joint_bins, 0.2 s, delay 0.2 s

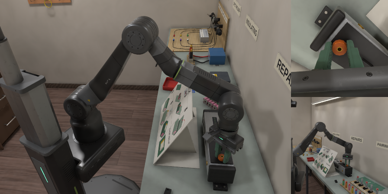R joints 77 50 65 0 65 126, 131 -604 117, 0 0 -100, 40 92 0, 25. Torso joints 443. Base. Camera -488 -692 787, 70 45 -56, 51 -86 -6

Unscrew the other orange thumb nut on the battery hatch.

128 128 127 128 129 62 0 128 128 128 128
